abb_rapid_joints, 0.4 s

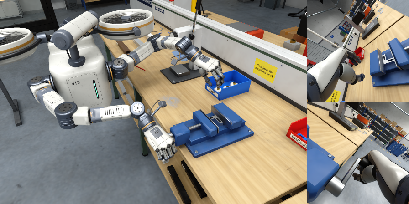R joints 87 -17 -92 60 -144 63 -97, 534 234 948, 27 19 -94, 93 18 31, 0, tips 14 33 124, 19 34 80, 5 34 78, -10 36 102, -21 39 95. L joints 71 119 -55 111 77 -50 17, 356 538 1092, 27 32 -91, -90 -25 -36, 35, tips 15 -22 125, 24 -72 125, 7 -72 125, -10 -40 66, -22 -39 60. Torso joints 521. Camera 1019 -1 1605, -76 28 -59, 38 92 -6
T_ROB_R: MoveAbsJ [87.4,-17.1,-92.4,60.4,-143.5,63.2,-97.3], vmax, fine, tool0;
T_ROB_R: g_MoveTo 0.0;
T_ROB_R: Set_thumb [14.4,33.0,124.3];
T_ROB_R: Set_index [18.9,33.6,80.1];
T_ROB_R: Set_middle [5.4,33.8,77.6];
T_ROB_R: Set_ring [-9.9,35.8,101.7];
T_ROB_R: Set_little [-20.5,39.1,94.6];
T_ROB_L: MoveAbsJ [71.0,118.5,-55.1,111.0,76.8,-50.4,17.4], vmax, fine, tool0;
T_ROB_L: g_MoveTo 34.6;
T_ROB_L: Set_thumb [15.2,-22.2,124.8];
T_ROB_L: Set_index [24.2,-71.7,125.3];
T_ROB_L: Set_middle [6.8,-71.8,125.5];
T_ROB_L: Set_ring [-9.9,-40.1,65.9];
T_ROB_L: Set_little [-21.7,-39.0,59.8];
Set_torso [521.1];

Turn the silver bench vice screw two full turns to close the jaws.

T_ROB_R: MoveAbsJ [77.4,-17.9,-98.8,57.7,-153.3,58.5,-90.2], vmax, fine, tool0;
T_ROB_R: Set_thumb [15.4,37.0,124.3];
T_ROB_R: Set_index [19.2,32.2,78.6];
T_ROB_R: Set_middle [5.4,33.5,77.6];
T_ROB_R: Set_ring [-10.0,35.3,101.9];
T_ROB_R: Set_little [-19.2,38.9,94.1];
T_ROB_L: MoveAbsJ [71.0,118.5,-55.0,110.9,77.0,-50.3,17.3], vmax, fine, tool0;
T_ROB_L: g_MoveTo 34.8;
T_ROB_L: Set_thumb [15.1,-22.3,124.8];
T_ROB_L: Set_middle [6.8,-71.7,125.4];
T_ROB_L: Set_ring [-9.9,-40.1,65.8];
T_ROB_L: Set_little [-21.5,-39.0,59.9];
